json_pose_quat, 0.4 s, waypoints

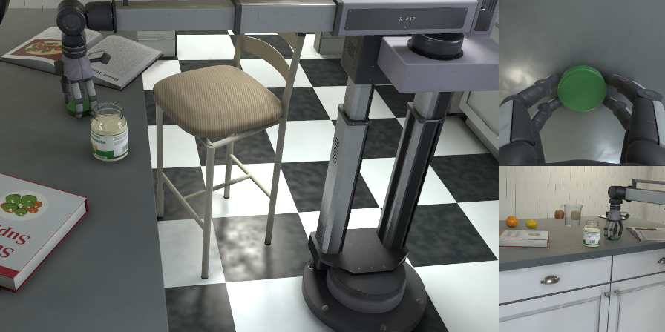R 91 -1000 17, 0 0 -100, 93 36 0, 62, tips 18 -39 147, 18 39 147, -18 38 147, -18 -38 147. Camera 1577 -889 868, -79 19 -57, 18 98 8
{"arm": {"position": [0.091, -1.000, 0.017], "rotation": [0.001, -0.566, -0.825, -0.001], "gripper": 0.062, "thumb": [0.018, -0.039, 0.147], "index": [0.018, 0.039, 0.147], "middle": [-0.018, 0.038, 0.147], "ring": [-0.018, -0.038, 0.147]}}

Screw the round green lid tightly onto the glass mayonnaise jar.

{"arm": {"position": [0.091, -1.001, 0.017], "gripper": 0.041, "thumb": [0.018, -0.022, 0.144], "index": [0.018, 0.015, 0.142], "middle": [-0.018, 0.015, 0.142], "ring": [-0.018, -0.016, 0.142]}}
